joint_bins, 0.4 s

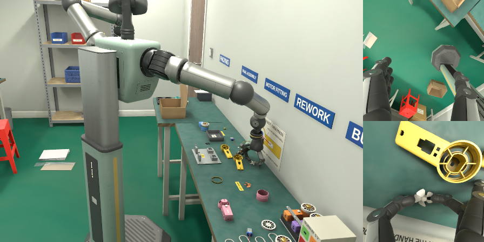R joints 60 67 -85 81 -65 -8 24, 468 -498 1, 1 0 -100, 21 98 0, 29, tips 0 -25 129, 23 99 132, 0 21 130, -23 99 133. L joints 19 135 -16 130 -66 36 -147, 314 464 376, 0 0 -100, 0 -100 0, 126, tips 0 76 145, 23 -74 147, 0 -74 147, -23 -74 147. Torso joints 795. Base. Camera -759 -1164 727, 67 65 -35, 71 -71 4

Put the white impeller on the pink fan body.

130 130 130 132 124 128 130 28 128 129 128 128 125 130 128 127 128 128 126 130 128 128 128 128 128 128 128 255 128 128 128 128 128 128 128 128 128 128 128 128 128 128 128 128
